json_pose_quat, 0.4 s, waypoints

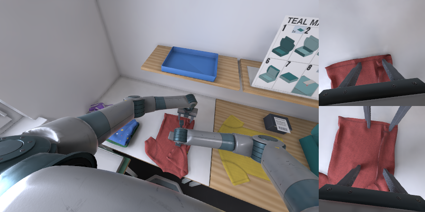R 461 -9 798, 30 -2 -95, -2 -100 2, 87. L 644 -21 797, 10 -3 -99, -1 -100 3, 79. Base. Head 18 52. Camera 126 23 1595, 58 19 -79, 31 -95 0
{"right": {"position": [0.461, -0.009, 0.798], "rotation": [0.009, 0.989, -0.007, 0.150], "gripper": 0.087}, "left": {"position": [0.644, -0.021, 0.797], "rotation": [0.015, 0.999, -0.004, 0.052], "gripper": 0.079}, "base": [0.000, 0.000, 0.000], "head": [0.315, 0.909]}

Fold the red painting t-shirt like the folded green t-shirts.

{"right": {"position": [0.461, -0.015, 0.794], "gripper": 0.095}, "left": {"position": [0.644, -0.024, 0.792], "gripper": 0.086}}
